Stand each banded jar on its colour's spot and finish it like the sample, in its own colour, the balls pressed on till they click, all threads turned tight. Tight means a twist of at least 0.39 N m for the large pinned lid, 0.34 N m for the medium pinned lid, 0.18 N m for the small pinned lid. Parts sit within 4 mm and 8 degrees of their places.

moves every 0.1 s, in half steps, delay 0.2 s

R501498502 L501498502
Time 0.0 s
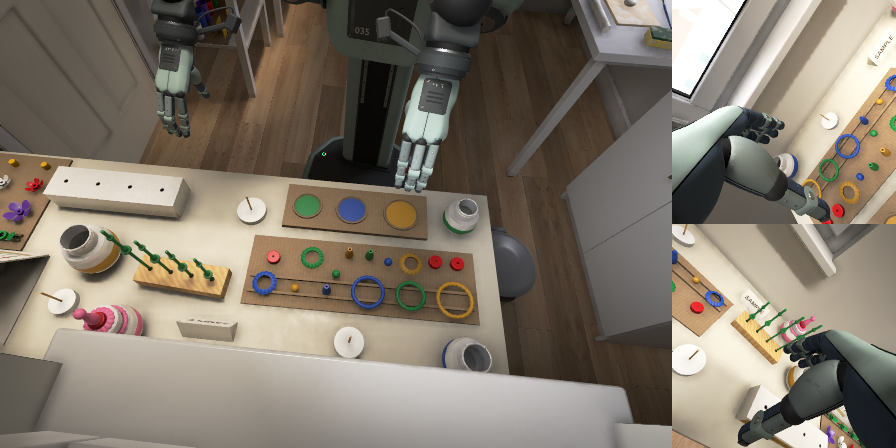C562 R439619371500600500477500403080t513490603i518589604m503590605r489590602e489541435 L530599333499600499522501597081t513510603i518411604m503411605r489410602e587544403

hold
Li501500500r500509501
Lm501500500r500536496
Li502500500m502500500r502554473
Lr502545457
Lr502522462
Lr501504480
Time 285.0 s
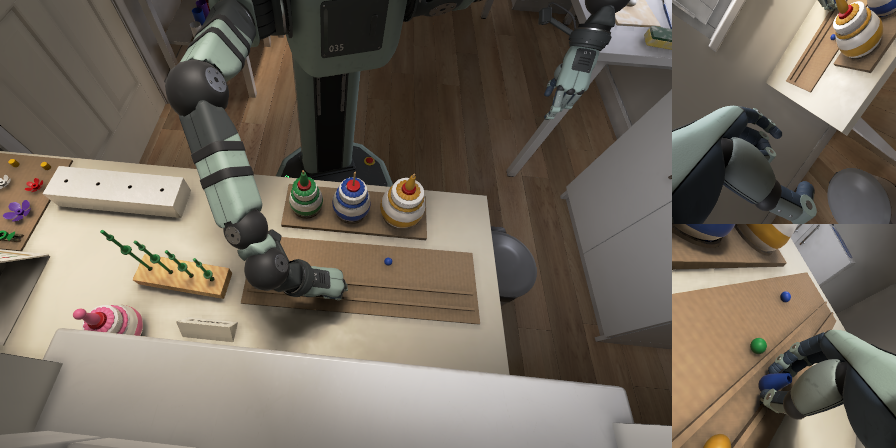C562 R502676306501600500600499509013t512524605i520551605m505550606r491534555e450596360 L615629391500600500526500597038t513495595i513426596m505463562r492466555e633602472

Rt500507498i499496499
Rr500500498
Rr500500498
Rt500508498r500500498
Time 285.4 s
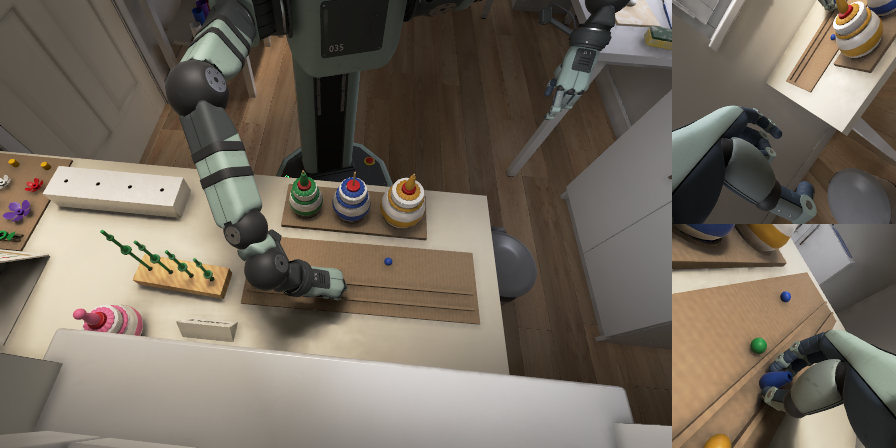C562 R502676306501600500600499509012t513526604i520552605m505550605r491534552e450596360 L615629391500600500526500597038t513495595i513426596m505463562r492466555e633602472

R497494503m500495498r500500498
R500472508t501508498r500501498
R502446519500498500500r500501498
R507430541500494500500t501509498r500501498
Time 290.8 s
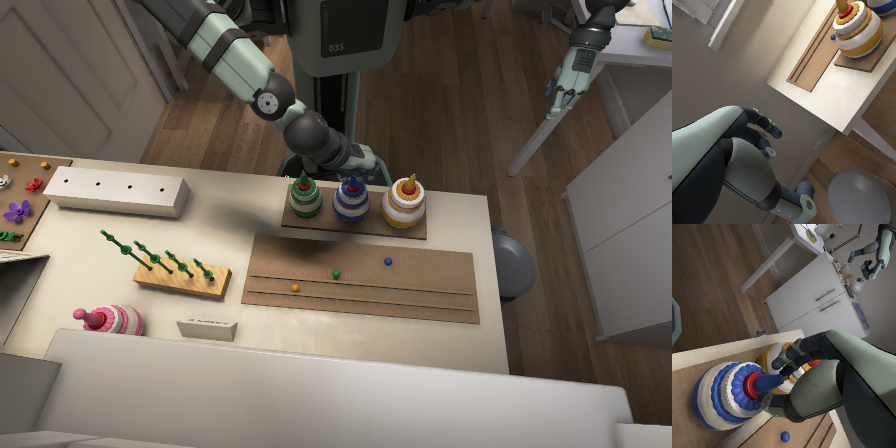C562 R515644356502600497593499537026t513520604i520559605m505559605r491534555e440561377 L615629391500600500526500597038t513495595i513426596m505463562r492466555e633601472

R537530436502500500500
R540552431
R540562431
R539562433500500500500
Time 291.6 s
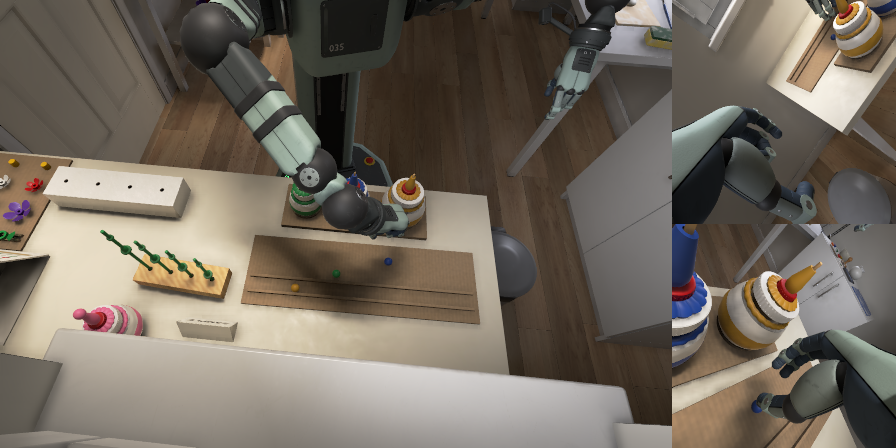C562 R531660329501600499593499537028t513519604i520560605m505560605r491534555e461578364 L615629391500600500526500597038t513495595i513426596m505463562r492466555e633601472

R510516484
R501504496
R498498502
hold
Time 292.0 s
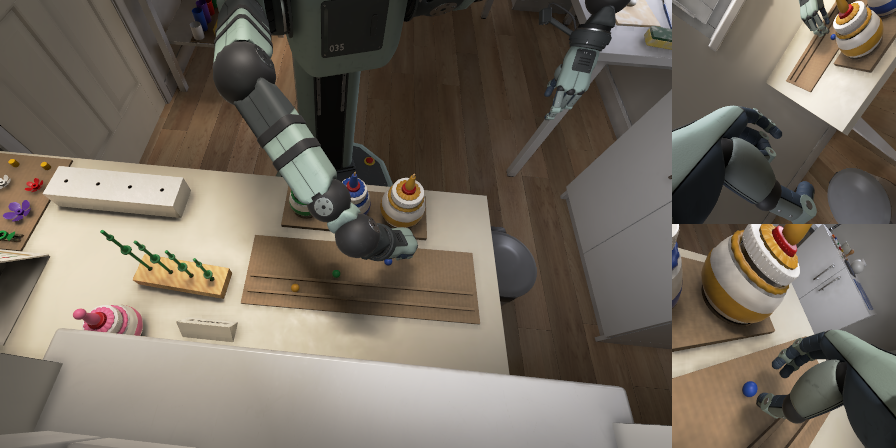C562 R535666323501600499593499537028t513519604i520560605m505560605r491534555e469589361 L615629391500600500526500597038t513495595i513426596m505463562r492466555e633601472

R498502502
R498518500502502500500
R498534500
R498540502
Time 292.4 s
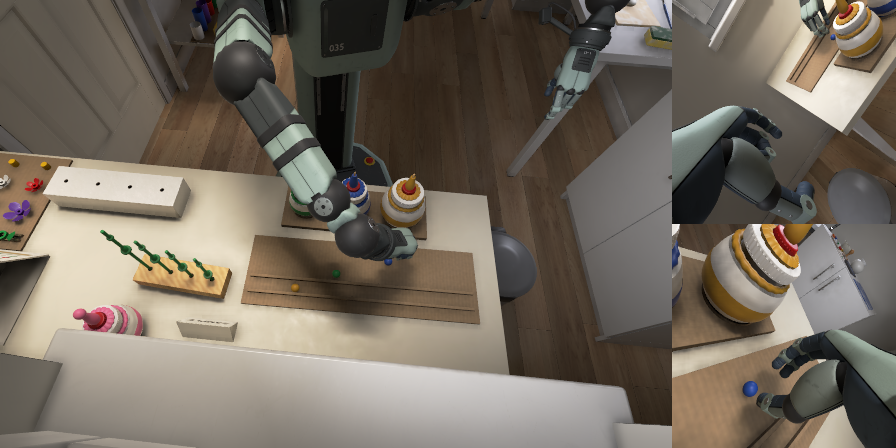C562 R535667323501600499593499537028t513519604i520560605m505560605r491534555e469589361 L615629391500600500526500597038t513495595i513426596m505463562r492466555e633601472

R498536502
R498528502
R497520503
hold
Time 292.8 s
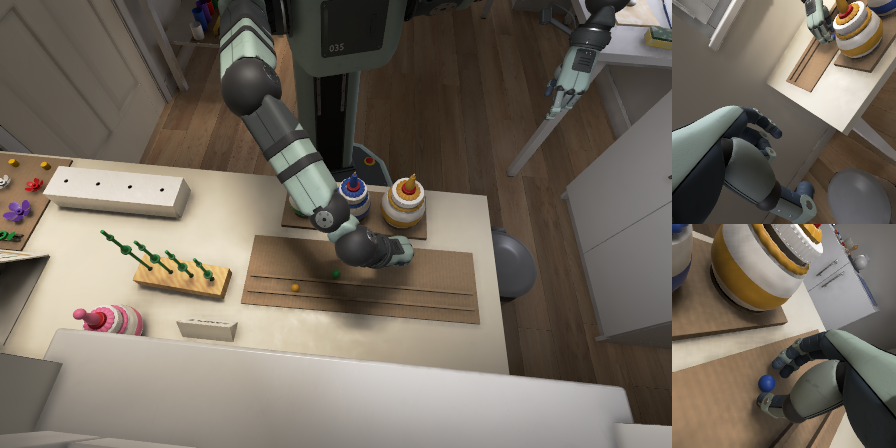C562 R535676323501600500593499536028t513519604i520560605m505560605r491534555e470595360 L615629391500600500526500597038t513495595i513426596m505463562r492466555e633601472

R498502502
hold
Rt500503500i500497500m500497500
Rt500505500i500496500m500496500
Ri500496500
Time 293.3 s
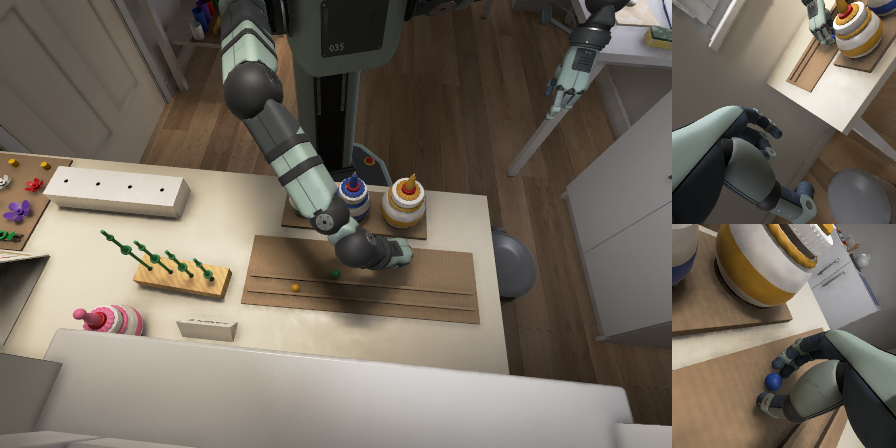C562 R535677323501600500593499536028t513519604i520560605m505559605r491534555e471597360 L615629391500600500526500597038t513495595i513426596m505463562r492466555e633601472

Rt500505500i500496500m500496500
Rt500505500i500496500m500496500
Rt500505499i500496500m500496500
Rt500506499i500496500m500496500
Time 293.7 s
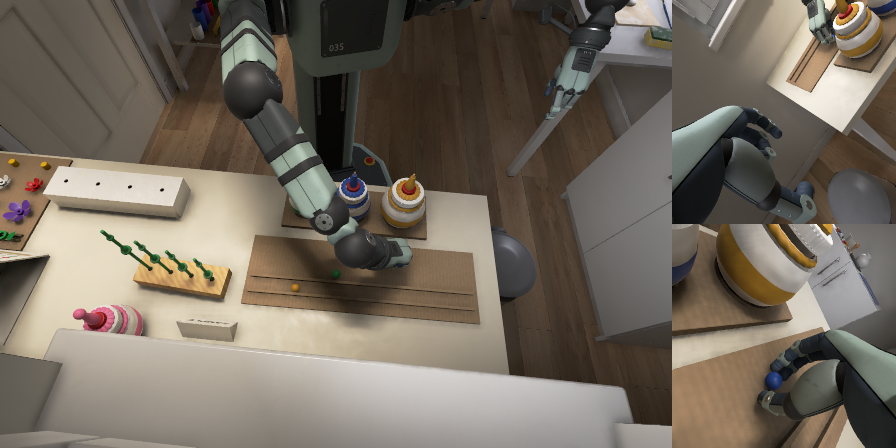C562 R535677322501600500593499536020t513521605i520555605m505555605r491534555e471597360 L615629391500600500526500597038t513495595i513426596m505463562r492466555e633601472

Rt500506499i500496500m500496500
Rt500505500i500496500m500496500
Rt500499500m500501500
Rt500504499i499499499m500499499
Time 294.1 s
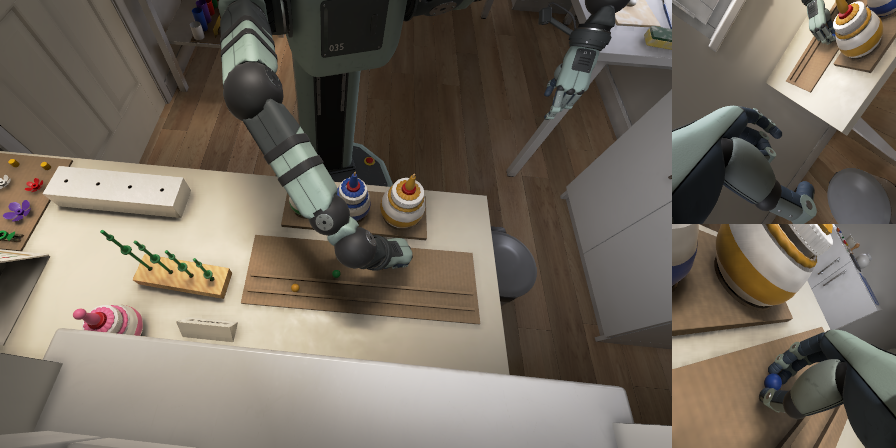C562 R535677322501600500593499536013t513524605i520550605m505550605r491534555e471597360 L615629391500600500526500597038t513495595i513426596m505463562r492466555e633601472

Rt501509497i499497498m500497498r500500498
Rt501513496i499496498m499495498
Rr500500497
hold
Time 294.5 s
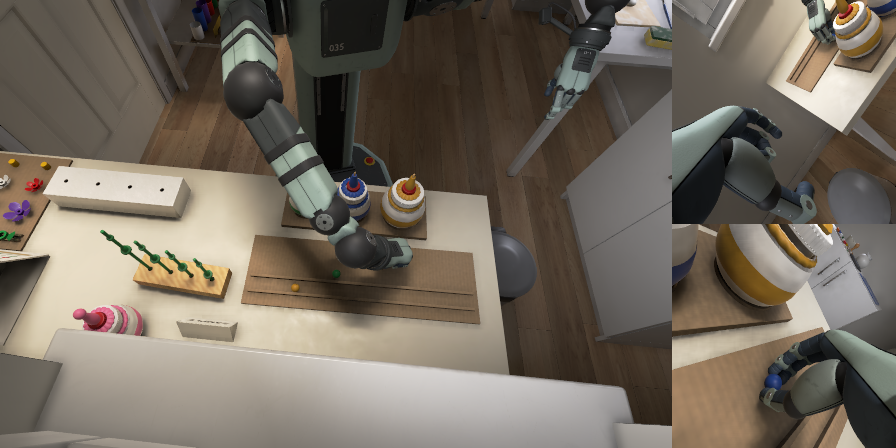C562 R535677322501600500593499536012t513525604i520550605m506550605r491534554e471597360 L615629391500600500526500597038t513495595i513426596m505463562r492466555e633601472

Rt501510498i499495499r500500498
Rr500500498
Rr500500498
hold
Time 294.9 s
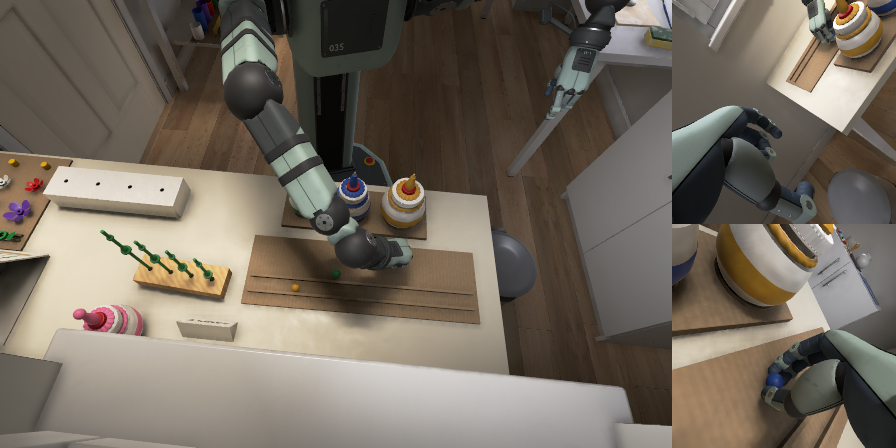C562 R535677323501600500593499536010t513527604i520550605m504549604r491534552e471597360 L615629391500600500526500597038t513495595i513426596m505463562r492466555e633601472

R494486507t501509497r500500498
R491458514
R482430525
R472416541i499494498r500501498e449424515
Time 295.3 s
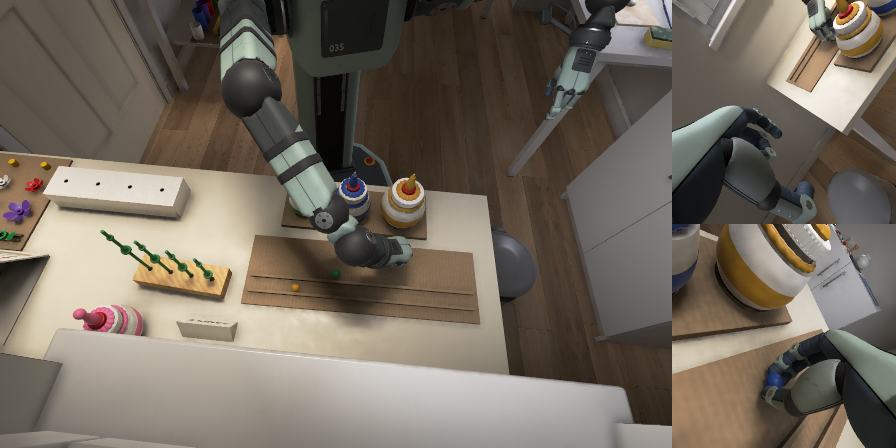C562 R535675323501600500593499536010t513527604i520550605m504549604r491534550e470596360 L615629391500600500526500597038t513495595i513426596m505463562r492466555e633601472

R466412552
R465410556
R465414556502500500500
R462416559r500501499
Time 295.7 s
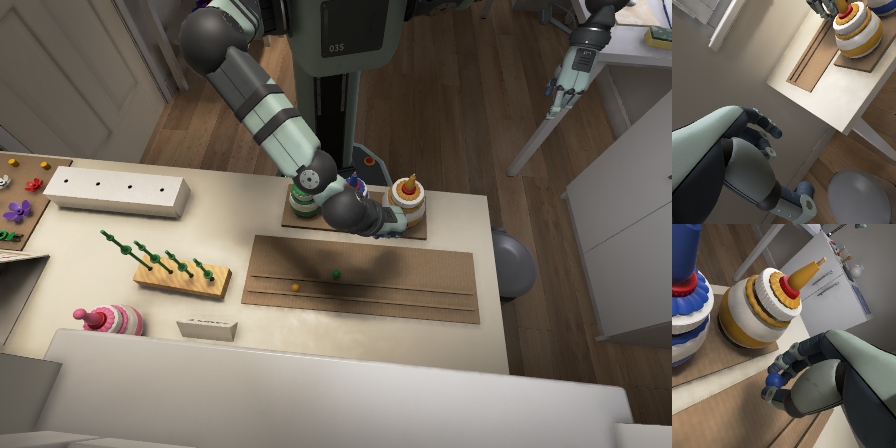C562 R529657333501600499593499536010t513527604i520550605m504549604r491535548e460579364 L615629391500600500526500597038t513495595i513426596m505463562r492466555e633601472

R459422563
R459430567
R459450565
R465478556502500498500
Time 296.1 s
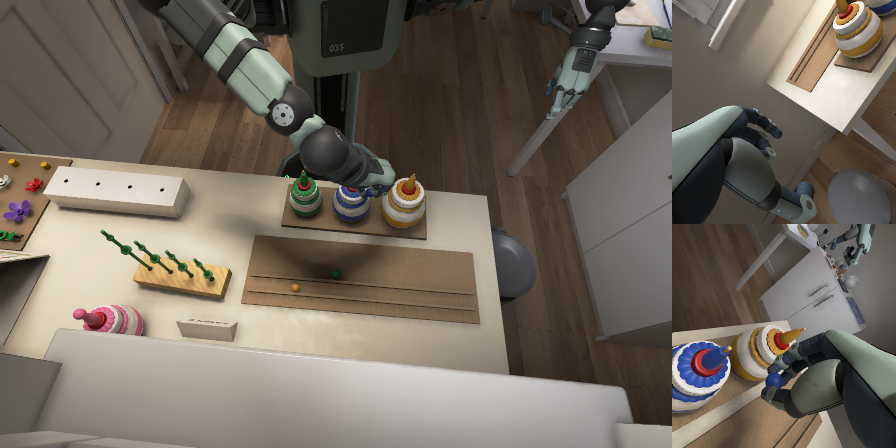C562 R521639346501600499593499536010t513527604i520550605m504549604r491536547e447563374 L615629391500600500526500597038t513495595i513426596m505463562r492466555e633601472

R478496536
R488500516
hold
hold
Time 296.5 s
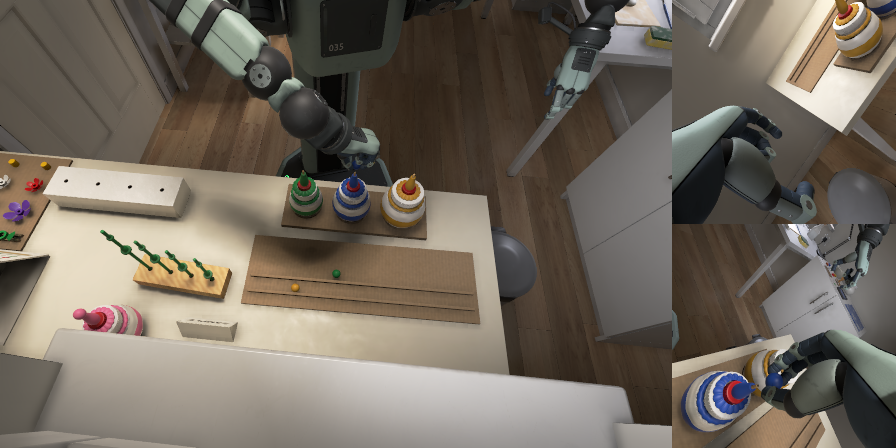C562 R515635356502600500593498536010t513527604i520550605m504549604r491536547e438558381 L615629391500600500526500597038t513495595i513426596m505463562r492466555e633601472

hold
R498510502500500502500
R498522502498500502500
R498522502
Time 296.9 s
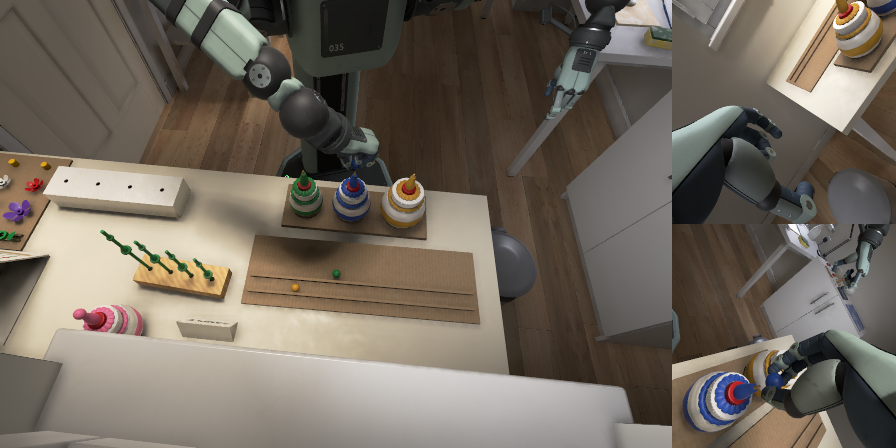C562 R515635356501600500593499536010t513527604i520550605m504549604r491536547e437558381 L615629391500600500526500597038t513495595i513426596m505463562r492466555e633601472

R498514502
R498512502e500512490
R498512502
hold
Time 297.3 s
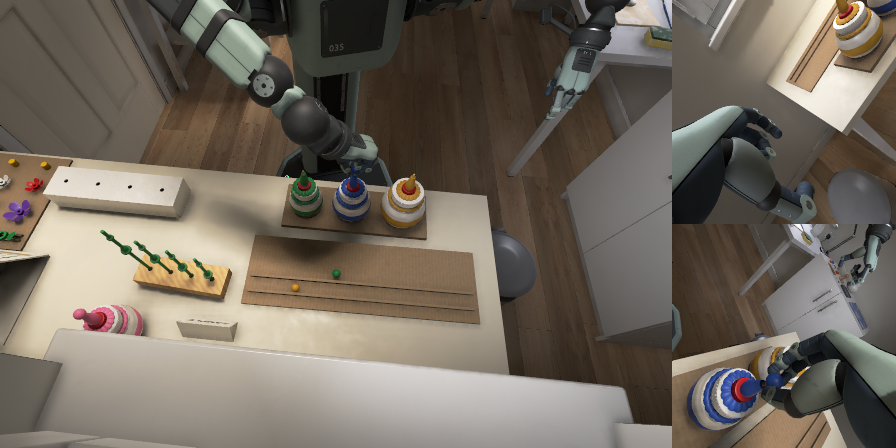C562 R514639356501600499593500536010t513527604i520550605m504549604r491536547e438558380 L615629391500600500526500597038t513495595i513426596m505463562r492466555e633601472

hold
Ri498493498m501497499
hold
Rt501507498i499495498m500498499
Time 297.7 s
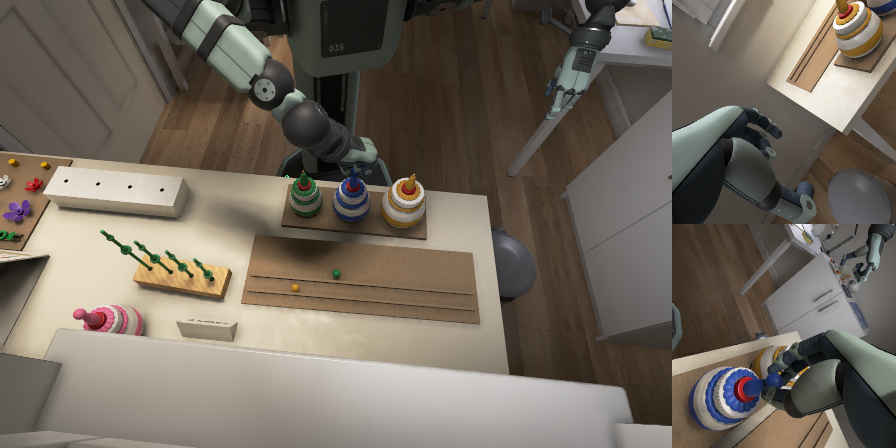C562 R514641356501600499593500536010t513527604i520550605m504549604r491536547e438560379 L615629391500600500526500597038t513495595i513426596m505463562r492466555e633601472

Rt500502499i500498499m499499499
Rt500499500i501500500m499500500
Ri500501500m500501500
Ri500501500m500501500
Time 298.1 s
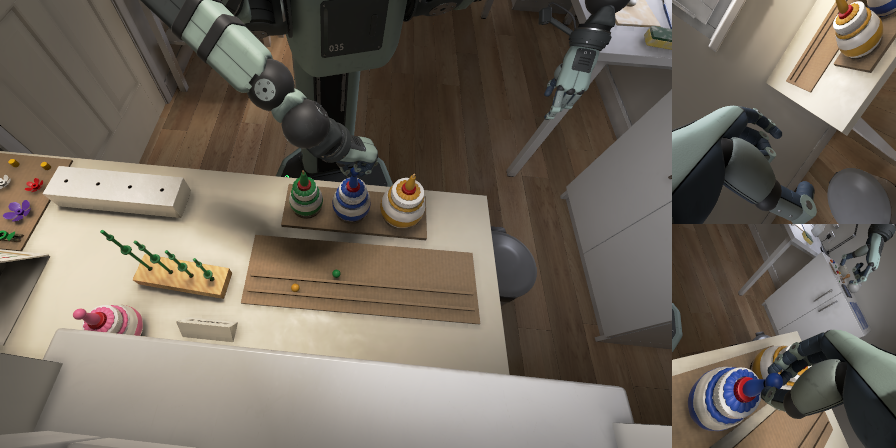C562 R514641356501600499593500536011t512526604i520550605m505549604r491536547e438560379 L615629391500600500526500597038t513495595i513426596m505463562r492466555e633601472

Rt500499500i500502500m500501500
Rt500497500i500503500m500503500
Ri500504500m500504500
Ri500503500m500503500
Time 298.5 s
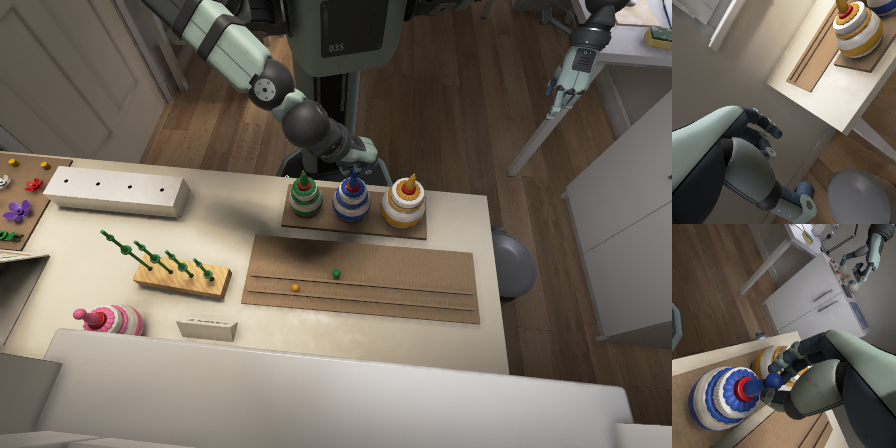C562 R514641356501600499593500536014t512525604i521552605m504551605r491536547e438560379 L615629391500600500526500597038t513495595i513426596m505463562r492466555e633601472

Ri500503500m500503500r500499504
R498498502r500498505
R498486502i499501500r500498506
R498474500t500501501i499497500m501499501r500499506
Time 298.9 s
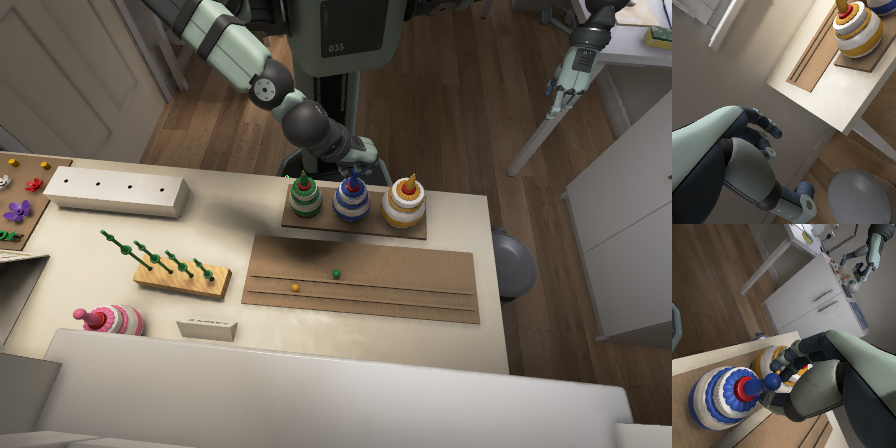C562 R514641356501600499593500536020t512522604i521556605m504555605r491535548e438560379 L615629391500600500526500597038t513495595i513426596m505463562r492466555e633601472

R498480502t500504501i499494500m501496501
Rt500505500
Rt500506500i500494500m500494500
Rt500506500i500495500m500494500
